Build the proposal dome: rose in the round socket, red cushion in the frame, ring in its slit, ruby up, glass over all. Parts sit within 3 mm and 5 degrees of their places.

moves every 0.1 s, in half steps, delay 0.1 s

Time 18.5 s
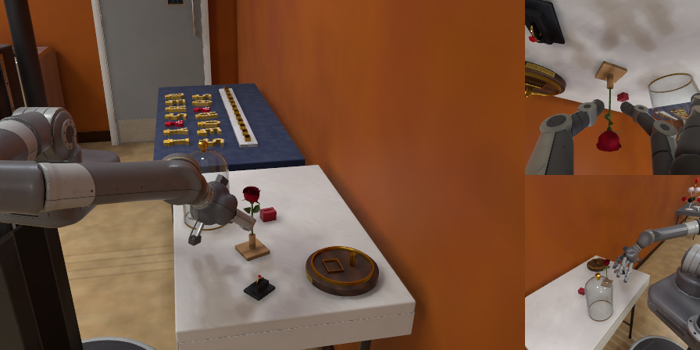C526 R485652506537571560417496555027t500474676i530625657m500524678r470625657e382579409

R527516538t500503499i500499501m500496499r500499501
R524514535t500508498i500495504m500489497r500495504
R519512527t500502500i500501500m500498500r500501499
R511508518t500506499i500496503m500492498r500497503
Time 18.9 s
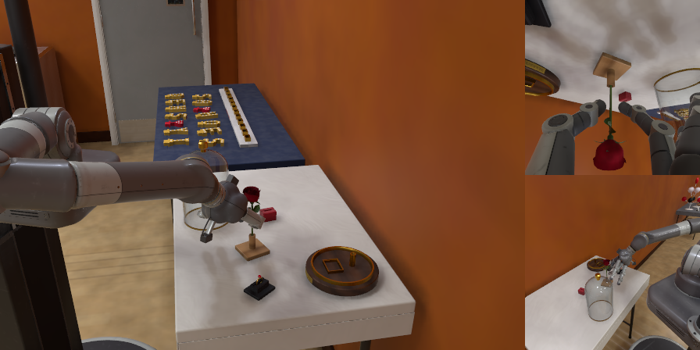C526 R491656515537571560417496556013t500479675i530622659m500516676r470621660e396578411

R508504511t500497501i500503497m500505502r500504497
R505502507t500497501
Rr500502498
hold
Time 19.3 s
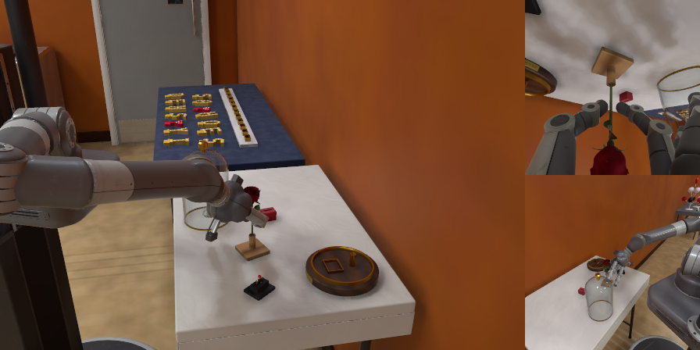C526 R493657517537571560417496556017t500479675i530624657m500519677r470624658e398578411

Rr500501499
hold
Rr500503497
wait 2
Rt500504500m500496500r500502498
hold
Rt500504500m500496500
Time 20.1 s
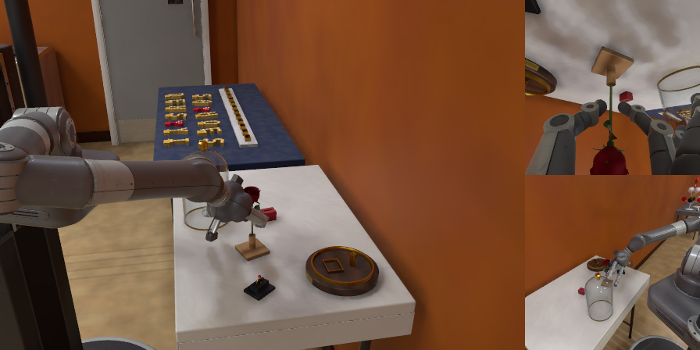C526 R493657517537571560417496556014t500480676i530624657m500518678r470622660e398578411

Rt500504500m500496500
Rt500504500m500496500
Rt500504500m500496500
Rt500504500m500496500
Rt500499500m500496500
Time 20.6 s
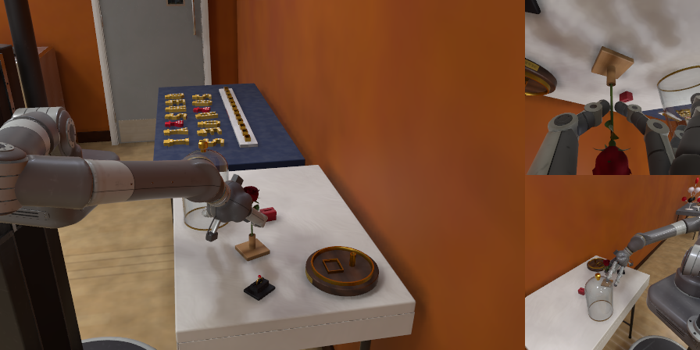C526 R493657517537571560417496556006t500484676i530624657m500513678r470622660e398578411

Rt500499500m500495500
Rt500502499i500500501m500497499
Rt500506498i500497503m500495497r500500499
Rt500509497i500493506m500492496r500495504
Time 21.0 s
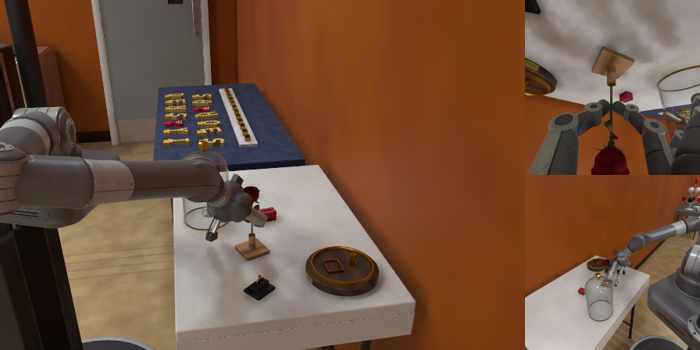C526 R493657517537571560417496556002t500485676i530624657m500510678r470621660e398578411

Ri500493506r500493506
Ri500492506r500494505
R500498500i500492506r500495503
R500492500t500506498i500492506m500491496r500495503
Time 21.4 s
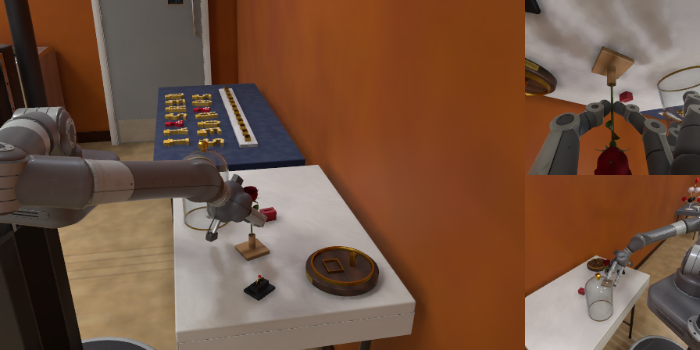C526 R493657517537571560417496556000t500486675i530615665m500510678r470611668e398578411

R500486500i500492505
R500480500i500492505r500502499
R500474500i500492505
R500468500i500492505r500504497
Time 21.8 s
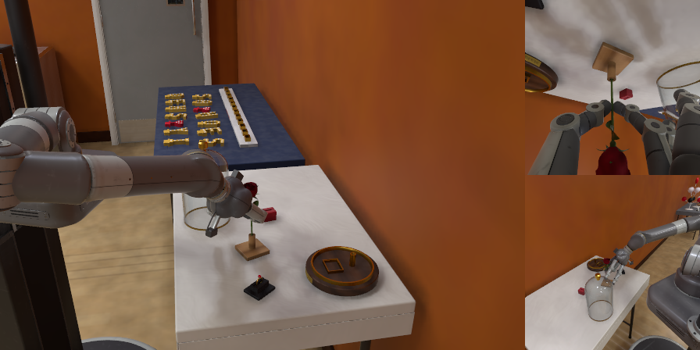C526 R493653517537571560417496556000t500487675i530605671m500510677r470606672e397576412

R498464500i500493504e487500496
R500466500e489498498
R500474500e492490499
R500482500
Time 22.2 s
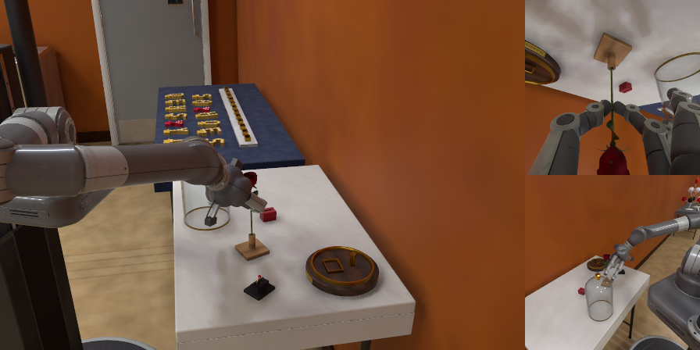C526 R493646517537571560417496556000t500487675i530599675m500510677r470602674e395574412

R500488500
R500494500502500500500
hold
hold
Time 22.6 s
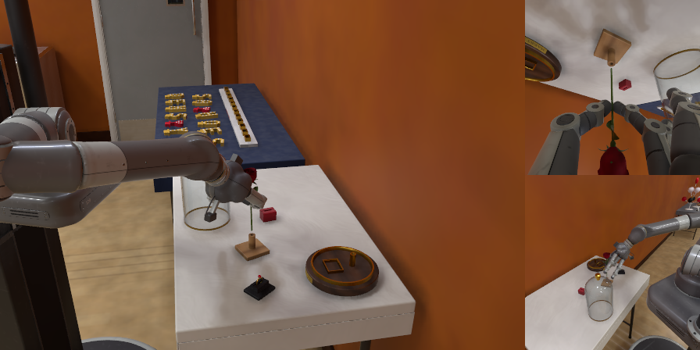C526 R493644517537570561417496556000t500487675i530599675m500510677r470602674e394574411

hold
hold
R513492494
R531482489
R550478482498504500500
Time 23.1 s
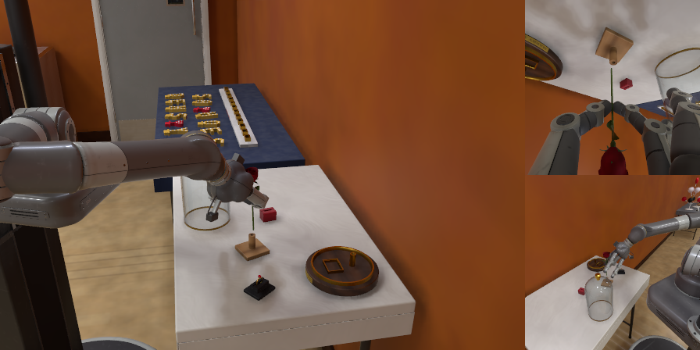C526 R496642516537570561417496556000t500487675i530599675m500510677r470602674e396574412

R567478477
R581478472498506500500i500498500
R592480466498508500500
R595482464498508500500i500498501e553508515
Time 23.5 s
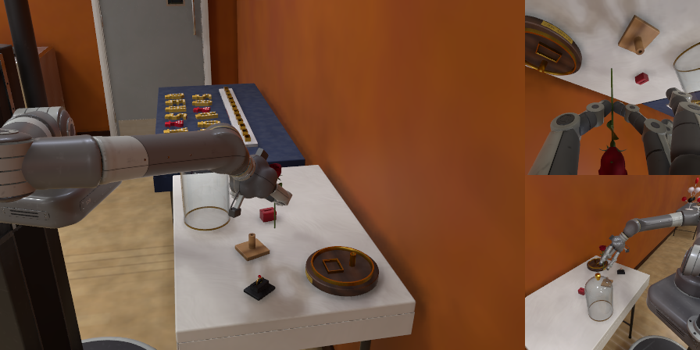C526 R513638509539571558420496559000t500487675i530596675m500510677r470602674e405573414

R595484464498508500500
R593484464498510500500
R592486466498510498500
R590488469498508498500
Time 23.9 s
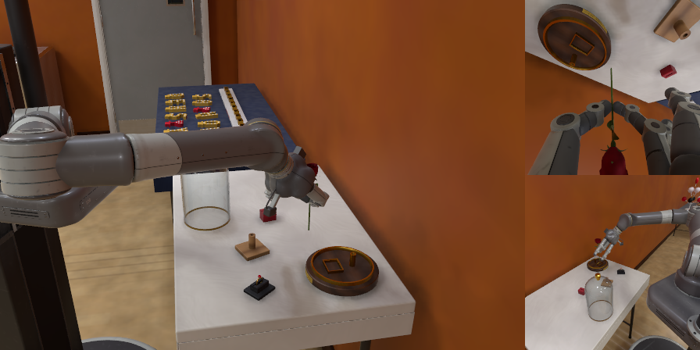C526 R534634502542572555423496564000t500487675i530596676m500510677r470602674e417575419

R582492470498508500500e551510524
R573496476498508498500
R561500480498506498500
R547508488
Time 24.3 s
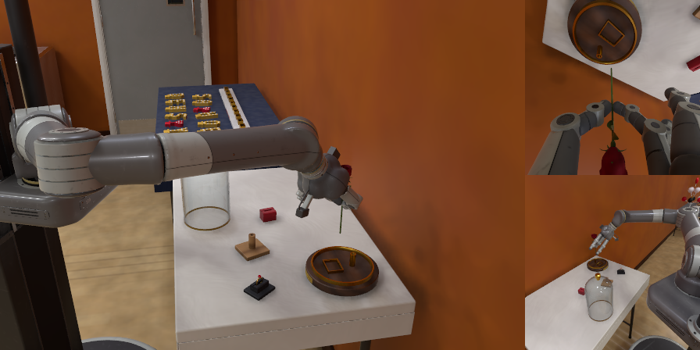C526 R551633496544573552426497567000t500487675i530596676m500510677r470602674e428577424

R536516494
R520518499500502498500
R508516499
R500510500500502500500
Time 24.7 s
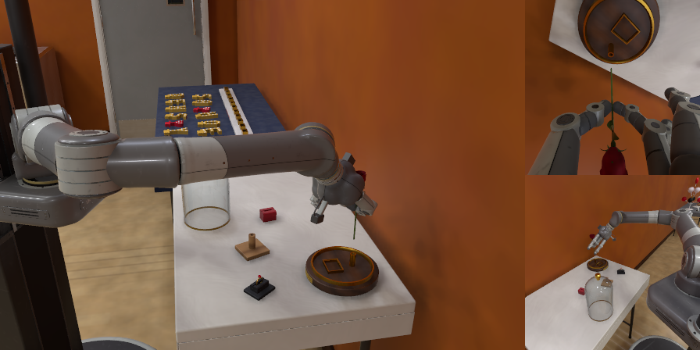C526 R556637495545573551427497568000t500487675i530596676m500510677r470602674e432579426

hold
hold
hold
hold
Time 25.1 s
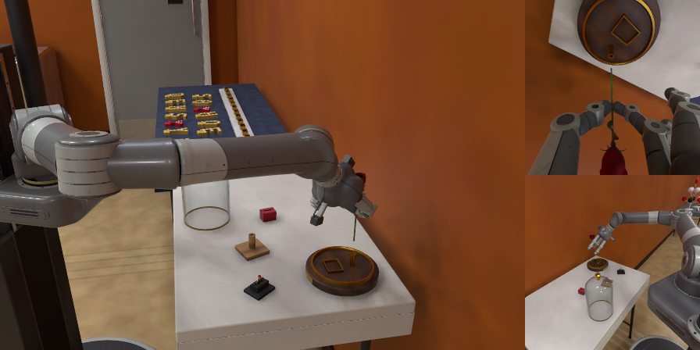C526 R556637495545573551427497569000t500487675i530596676m500510677r470602674e432579426

R502506500
R502514500
R500522500
R500526500
R500526500
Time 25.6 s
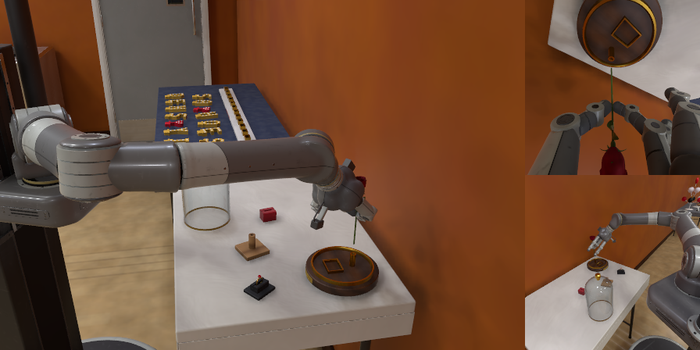C526 R556641495545573551427497569000t500487675i530596676m500510677r470602674e432581426

R500524500
R500520500
R500516500
R500510500
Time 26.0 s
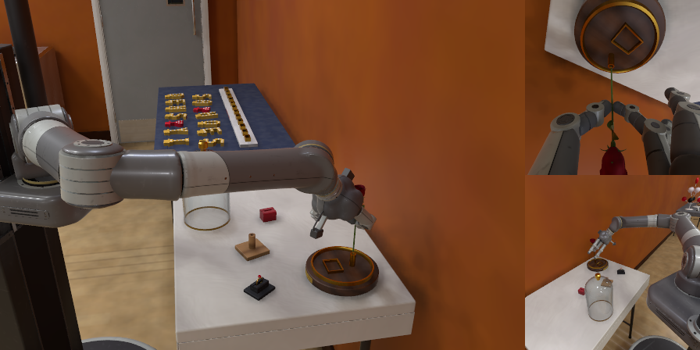C526 R556646495545573551427497569000t500487675i530596676m500510677r470602674e432584426

R500506500
hold
hold
hold
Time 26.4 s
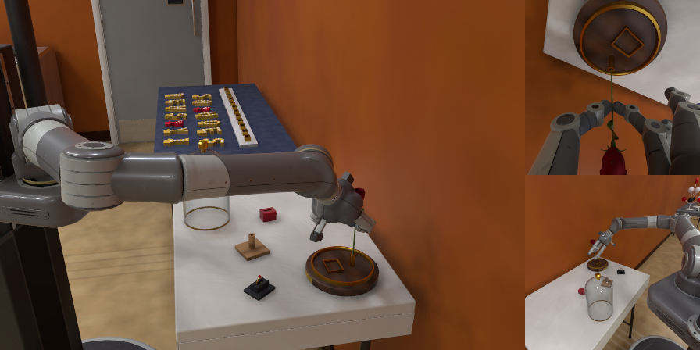C526 R556647495545573551427497569000t500487675i530596676m500510677r470602674e433584426

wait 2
R500506498
R500514498e500516498
R500522498
R500526500
R500524500
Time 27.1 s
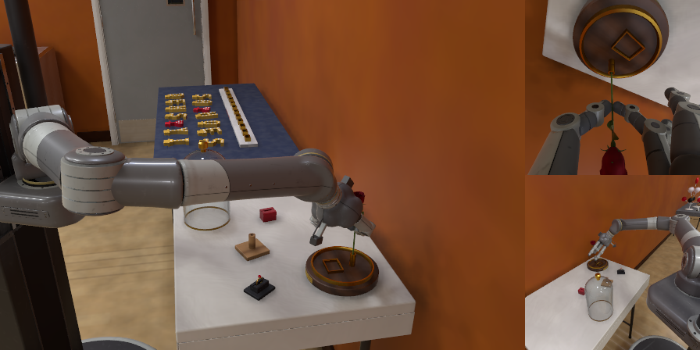C526 R556651495545573551427497569000t500487675i530596676m500510677r470602674e433587426

R500520500
R500514500
R500510500
hold
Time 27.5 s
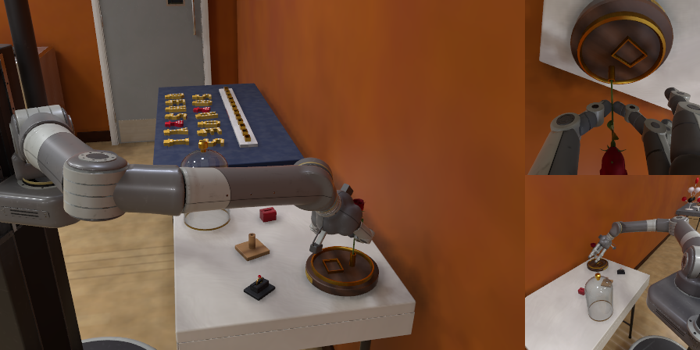C526 R556655495545573551427497569000t500487675i530596676m500510677r470602674e433589426

hold
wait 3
Rt500503499m500496499r500503498
R500498500t500499500m500499500r500501500
Rt500498500m500501500
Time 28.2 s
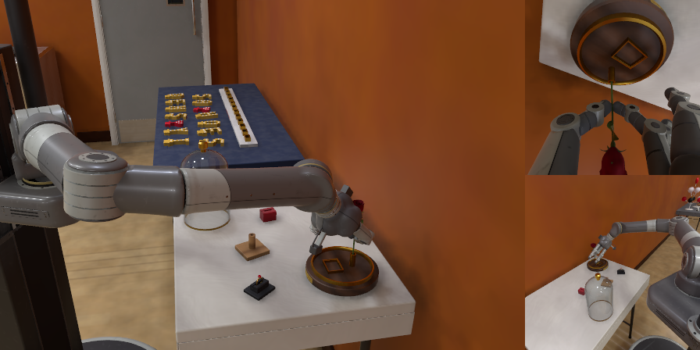C526 R556655495545573551427497569000t500487675i530596676m500510678r470601675e433589426

R500498500t500497500m500503500r500501499
R493494493t500496500m500504500
R485490484t500492500i500508496m500509500r500507496
R475488474t500484500i500517490m500516500r500515490
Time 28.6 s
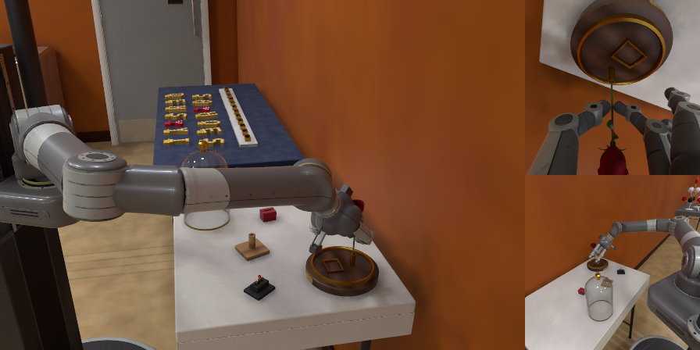C526 R555654493545573551427497569007t500483675i530596676m500513678r470602674e431588425

R466484465t500478500i500517490m500523500r500517488
R451480464501506504500t500481500i500516489m500520500r500514489
R438476472500512510500i500514490r500509493e447462474
R437480509499522518500i500510492r500506495e464440490
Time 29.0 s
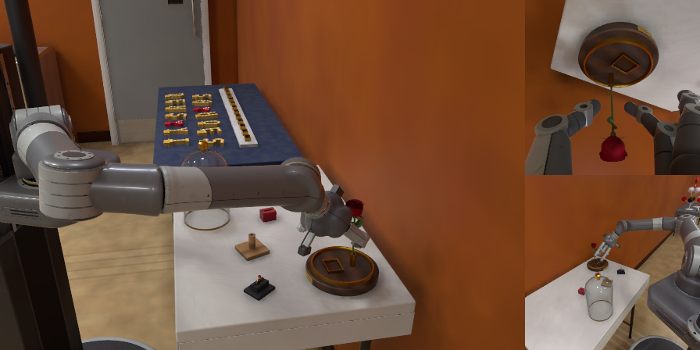C526 R546650486546574550430496571050t500463676i530616664m500536678r470619662e421583419

R439486545500530524500t500497500i500506495
R446494564498536525500i500503497r500502498
R458498566498538525500
R464502565498540525500r500501499
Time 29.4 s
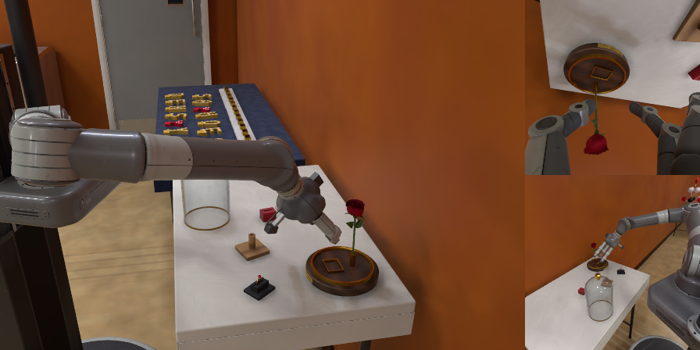C526 R533648495543582538450486586057t500459676i530624658m500539678r470623658e421562424

R470504564498542523500r500503497
R470504566498542523500e541432566
R472506565497546521500e544444570
R472510565497550521500e548446579
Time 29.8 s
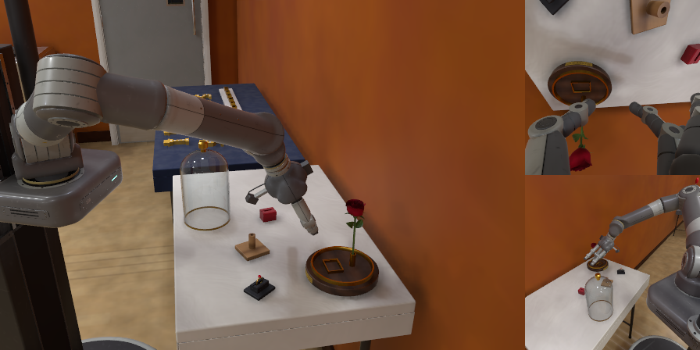C526 R526649509539589523483482597058t500459676i530624657m500539678r470622659e429546439

R473510569495552519500e549452587
R470510574495556517500
R468512576492560515500
R469514578490562514500
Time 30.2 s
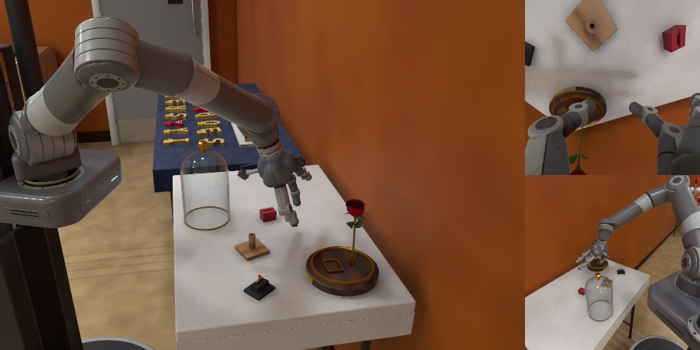C526 R520652524532594505527486595058t500459676i530624657m500539678r470622659e441537460

R469516582489562510500e559498608
R470518584489562506500
R469520582488560504500
R469522580488554502500
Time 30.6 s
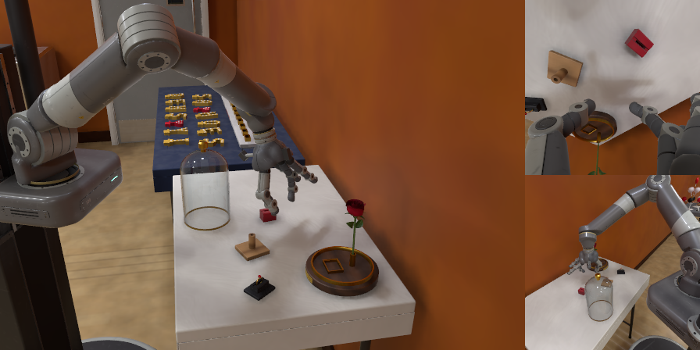C526 R513655542523596484568496573058t500459676i530624657m500539678r470622659e453538485

R470522576490546500500
R474520565491538497500e528530582
R477520555491528497500e523530567
R483520543493520497500
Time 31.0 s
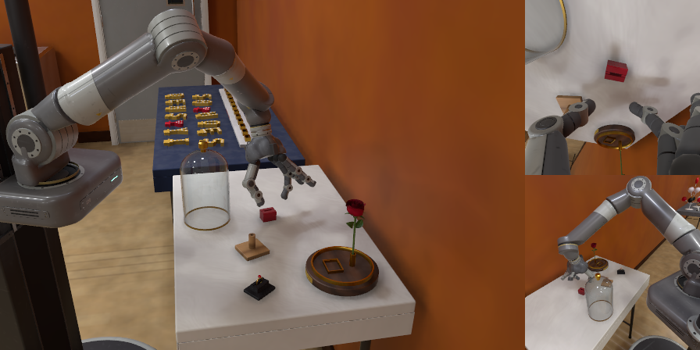C526 R507660557516594470589500546058t500459676i530624657m500539678r470622659e460544504

R488518535496514499500
R491516522498510498500
R496512511500506498500
R498506502
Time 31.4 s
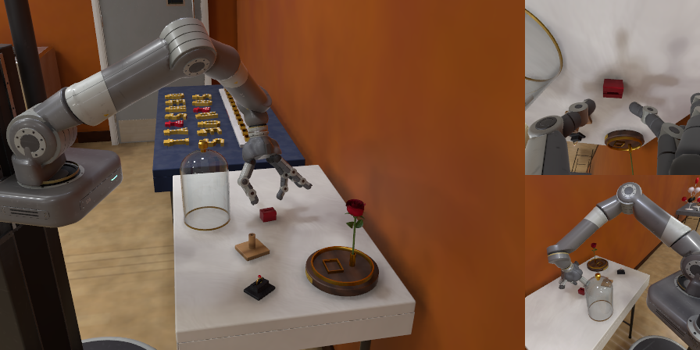C526 R504664564514593465593500536058t500459676i530624657m500539678r470622659e461548511

R500502500500500500500
hold
hold
hold
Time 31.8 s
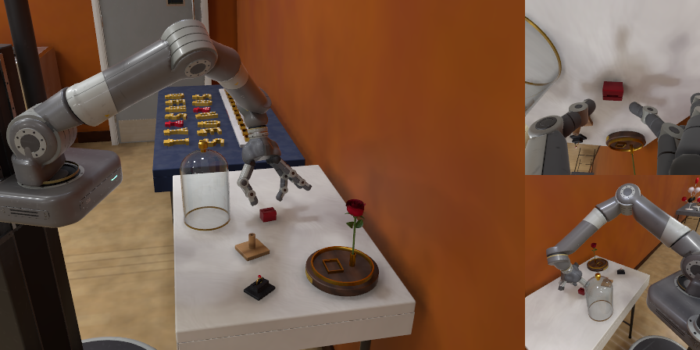C526 R504665564514593465593500536058t500459676i530624657m500539678r470622659e462548511

R500508498
R501520496
R501530496
R501532496500500502500
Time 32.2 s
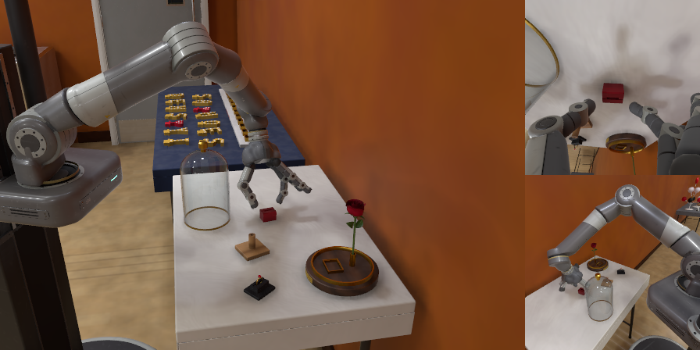C526 R504668563514593465593500536058t500459676i530624657m500539678r470622659e462549511

R501530496
R501526494
R501518496
R502510498
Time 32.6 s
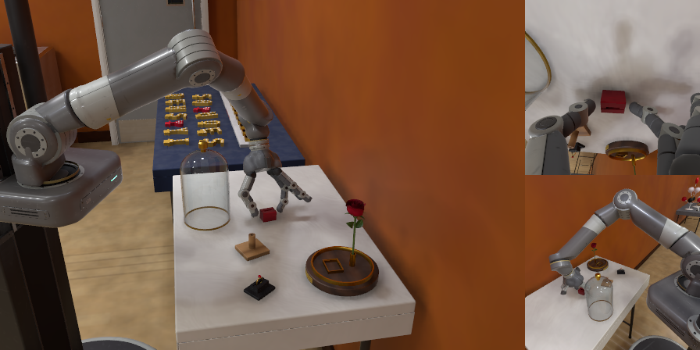C526 R505674562513593465593501536058t500459676i530624657m500539678r470622659e464554512

hold
hold
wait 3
Rt500505500m500495500r500502498
hold
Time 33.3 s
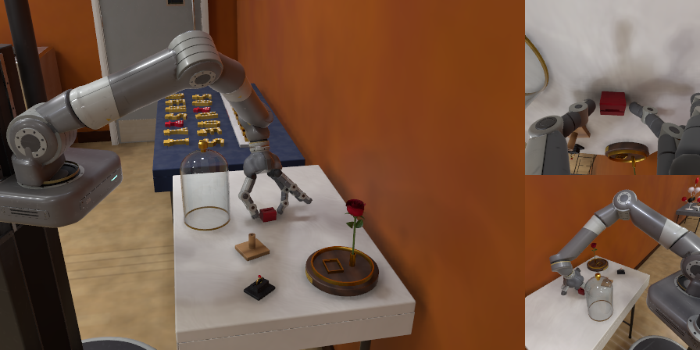C526 R505675562513593465593501536056t500459676i530624657m500539678r470622659e464554512

hold
Rt500505500m500495500r500503497
Rt500505500
Rt500505500m500496500
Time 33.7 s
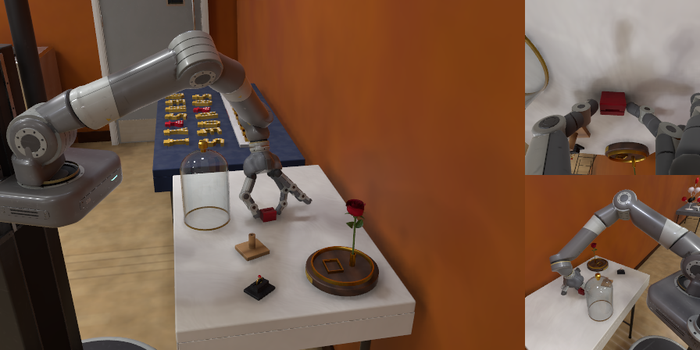C526 R505675562513593465593501536044t500465676i530624657m500533678r470621660e464554512

Rt500505500m500496500
Rt500505500m500496500
Rt500501500m500499500
Rt500503499i500498502m500495499r500503498
Rt500505498i500494505m500490497r500499501
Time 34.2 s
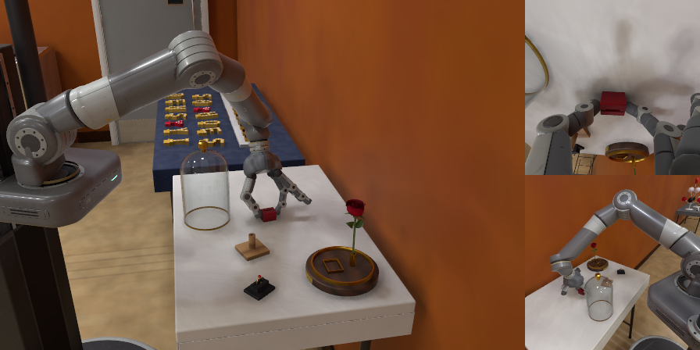C526 R505675562513593465593501536039t500468676i530624657m500531678r470621660e464554512

Rt500507498i500493506m500488497r500494505
R500498500i500492506r500492506
R500490500t500508498i500492506m500488497r500491507e499498492
R500480500i500492506r500493505
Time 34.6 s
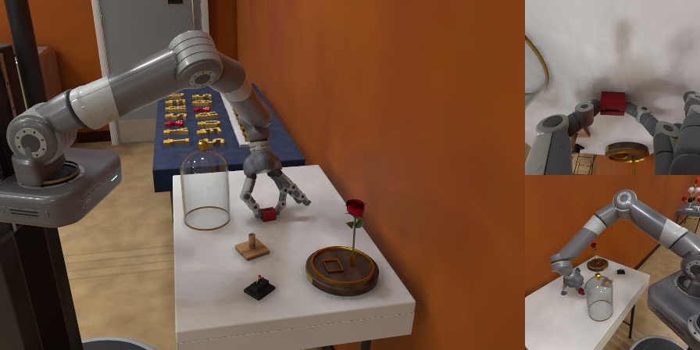C526 R505674562513593465593501536037t500469676i530615664m500529678r470614666e464554511

R500472498i500492505r500492505
R500470500i500492505r500495503
R498476500i500492505r500495503
R500486500i500492505r500494503
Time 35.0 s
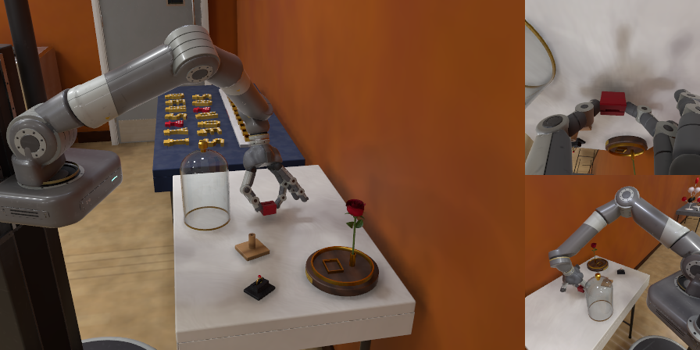C526 R505669562513593465593500536037t500469676i530607670m500529678r470607671e463551510

Ri500492504
R500498500i500493503r500495503
Ri500495502r500495502
hold
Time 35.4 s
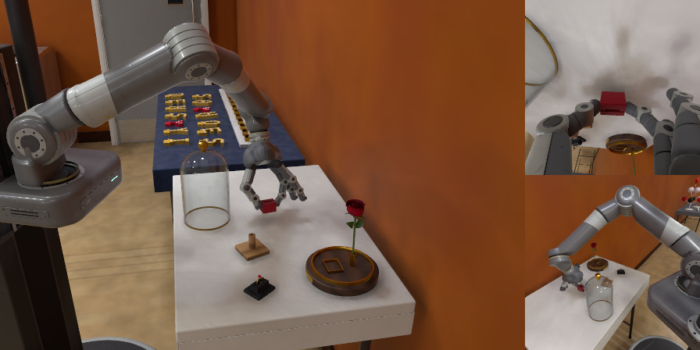C526 R505667562513593465593501536037t500469676i530597675m500529678r470600674e462550510

hold
R508490487500494500500i500498501r500497501
R515482471500488500500
R525478453500482500500
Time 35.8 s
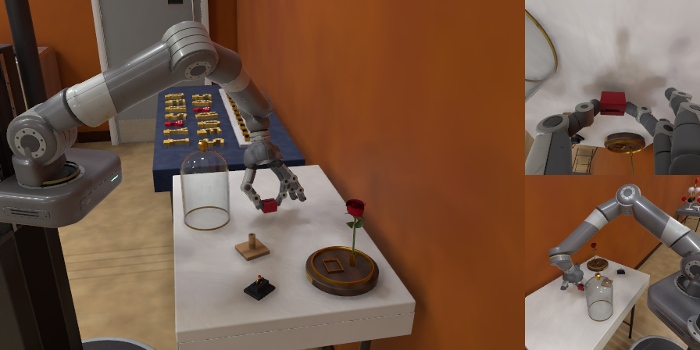C526 R506666559514593466592501540037t500469676i530595676m500529678r470595676e461548508

R531478442500476500500e487476445
R534480436500470500500
R533484432500466500500
R532486436500466500500
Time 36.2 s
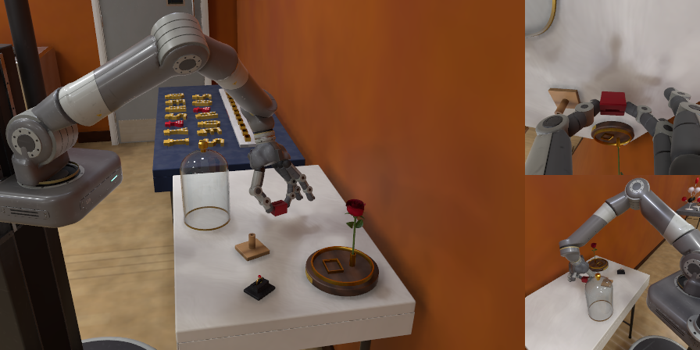C526 R513662547521593469583501556037t500469676i530595676m500529678r470595676e459544499

R532488440500466498500
R531488442500464498500
R527490445500464500500e478490441
R527490445500466500500
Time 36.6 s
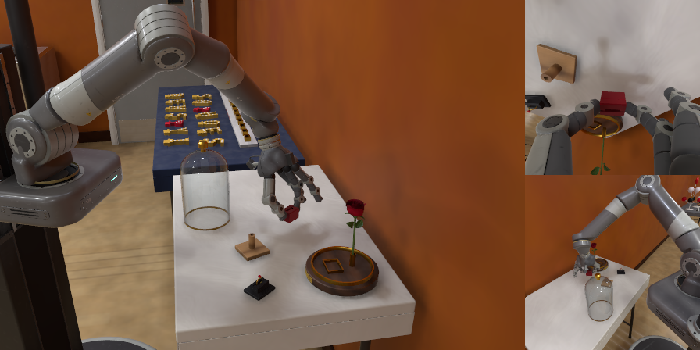C526 R521659533530593477561500579037t500469676i530595676m500529678r470595676e453538483

R529492444500466500500
R530492446500466500500
R527494445500466500500
R529494442500464500500
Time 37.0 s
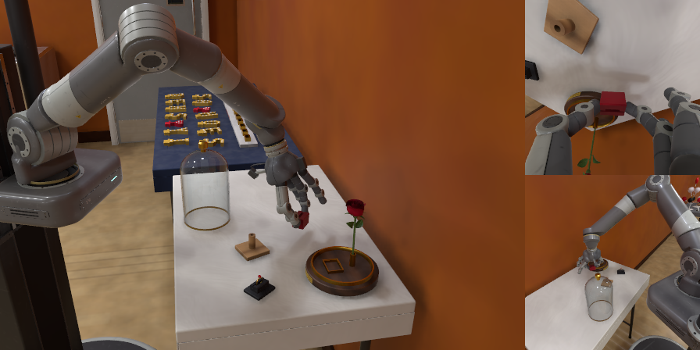C526 R526657523534593484541500591037t500469676i530595676m500529678r470595676e449537475

R529494442502464500500e476510439
R531496440502466500500e478516439
R532498438500466500500e480520442
R533502440500466500500
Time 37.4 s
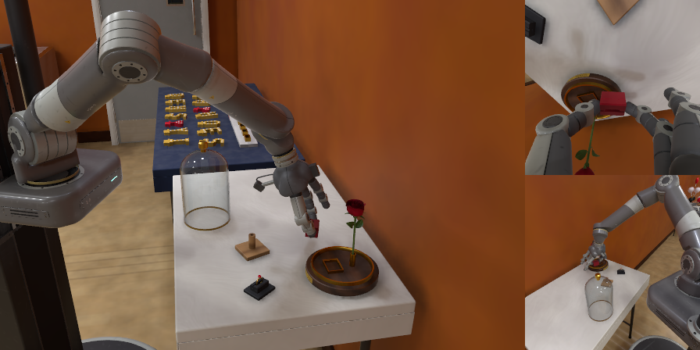C526 R533656510537593494515500599037t500469676i530595676m500529678r470595676e444539462

R531506442500470498500
R529512444500474498500
R526520451500478500500
R524524462500482500500
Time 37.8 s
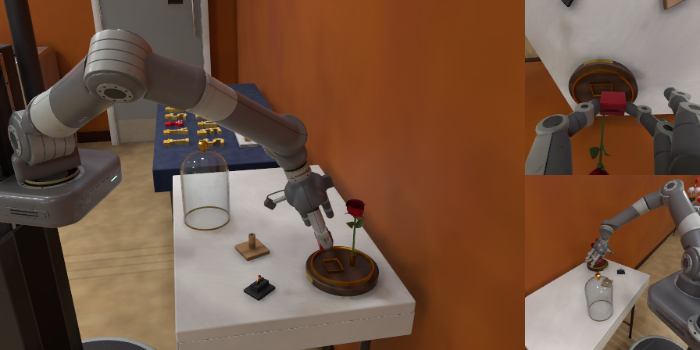C526 R540659496537593503491500600037t500469676i530595676m500529678r470595676e441547449

R518526475500486500500
R512522486500492498500
R507516495500496498500
hold
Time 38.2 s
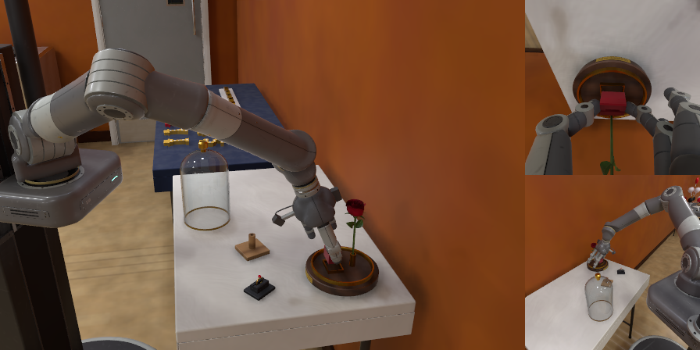C526 R543664492537593506483500599037t500469676i530595676m500529678r470595676e442552447

R502500500
R500500500500500500500
hold
hold
hold
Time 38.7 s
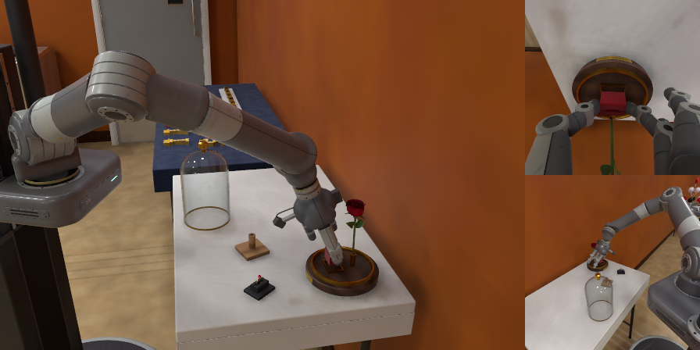C526 R544664492537593506483500599037t500469676i530595676m500529678r470595676e442552447

R500502500
R500506500
R500512498
R498514498
R498516500e503514493
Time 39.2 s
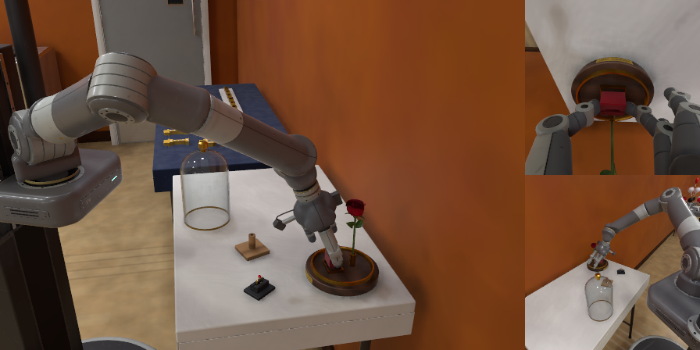C526 R544666492537593506483500599037t500469676i530595676m500529678r470595676e442553447

R500514500e505516495
R500510500e504508499
R500508500500498500500e502504500
hold
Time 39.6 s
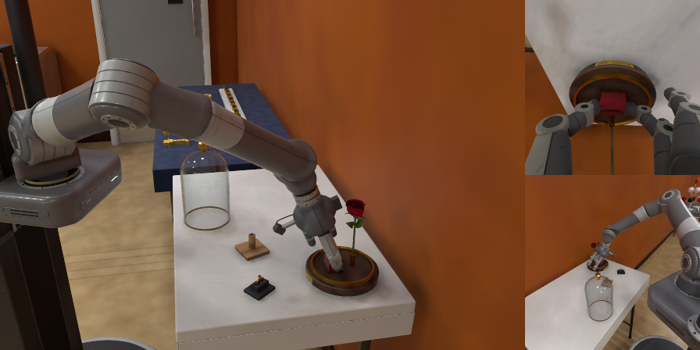C526 R544669492537593507483500598037t500469676i530595676m500529678r470595676e443556446

hold
hold
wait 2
Rt500504499m500494499
R498498500t500501500m500499500
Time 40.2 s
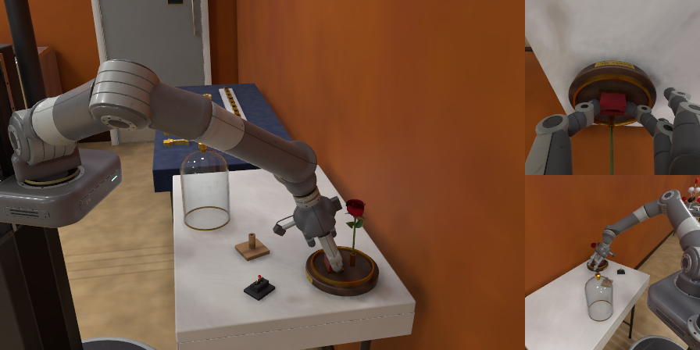C526 R544669492537593507482500598037t500469676i530595676m500530678r470595676e443556446

Rt500498500m500501500
R500496500t500497500m500502500
R498488500t500496500m500503500
R494480499t500492500i500509496m500507500r500509496
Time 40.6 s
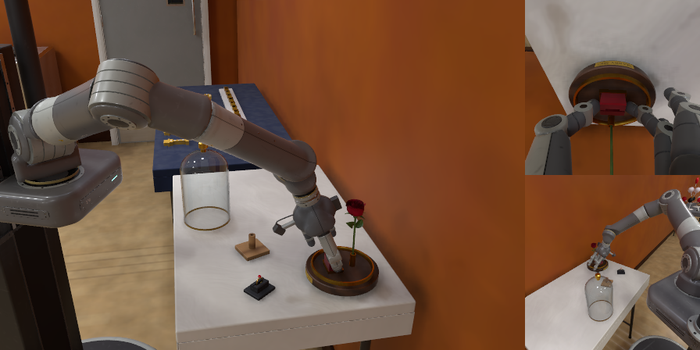C526 R544669492537593507482500598042t500467676i530595676m500532678r470595676e443555446

R485470496i500517491r500519490
R479464495t500495500i500517490r500520488
R471462495i500516489r500516489
R466466493i500514489r500512490
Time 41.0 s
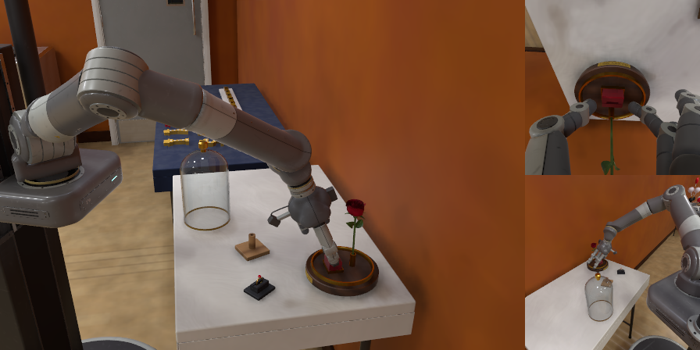C526 R539661491537593507482500598055t500460676i530613666m500538678r470615665e438549445

R469472495i500511492r500509493
R477480498i500507495
R488492498r500503498
Ri500501499
